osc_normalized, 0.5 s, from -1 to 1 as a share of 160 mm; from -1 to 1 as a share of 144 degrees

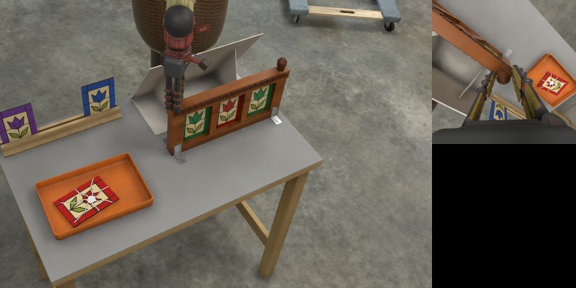R 635 -330 237, 2 1 -100, 68 -74 0, 42. Base. Camera 1642 -870 1354, -54 38 -75, 48 87 9

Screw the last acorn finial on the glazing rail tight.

[0.001, -0.003, 0.005, -0.007, -0.005, 0.444, 0.36, 0.000, 0.000, 0.000]
